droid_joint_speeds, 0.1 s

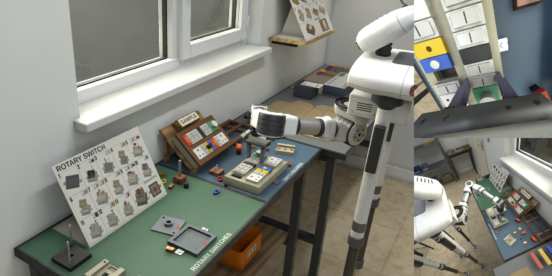R joints -59 103 100 128 86 75 27, 621 -24 55, 0 0 -100, 100 -8 0, 54. Torso joints 664. Base. Camera -41 1643 971, 44 -80 -42, -87 -49 3

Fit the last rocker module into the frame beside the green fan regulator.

[0.00, 0.00, 0.00, 0.00, 0.00, 0.00, 0.00, 0.38, 0.000, 0.000, 0.000, 0.00]
